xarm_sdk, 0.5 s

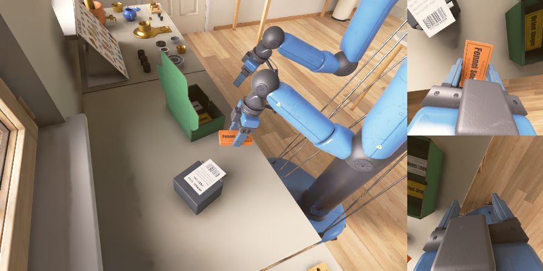R 425 -144 130, 36 -10 -93, -26 -97 0, 76. L 381 177 123, 19 8 -98, 36 -93 0, 55. Base. Camera 363 695 710, 16 -63 -76, -95 -30 5
right.set_servo_cartesian([425.4, -144.3, 129.5, 179.8, -22.0, -14.9])
right.set_gripper_position(686)
left.set_servo_cartesian([381.0, 177.0, 122.7, -179.8, -11.9, 21.1])
left.set_gripper_position(497)
base.move(0.0, 0.0, 0.0)

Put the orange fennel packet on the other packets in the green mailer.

right.set_servo_cartesian([425.1, -144.4, 129.6, 179.8, -22.0, -14.9])
left.set_servo_cartesian([474.8, 108.0, 123.6, -180.0, -12.2, 34.9])
left.set_gripper_position(478)
base.move(0.0, -0.1, 0.0)
